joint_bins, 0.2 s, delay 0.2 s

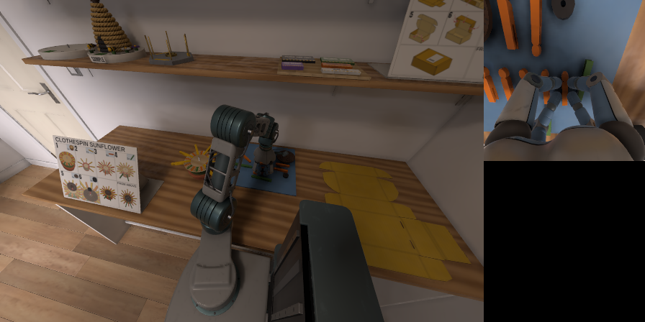R joints 77 33 20 107 0 53 -157, -29 -514 38, 0 0 -100, 68 74 0, 22, tips 0 -20 158, 21 0 157, 0 21 157, -21 0 157. Torso joints 499. Base. Head -78 44. Camera -43 83 675, 15 -70 -69, -98 -21 0

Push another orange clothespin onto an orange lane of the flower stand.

128 128 128 128 128 128 128 20 128 132 128 125 128 128 128 124 128 131 128 128 128 128 128 128 128 128
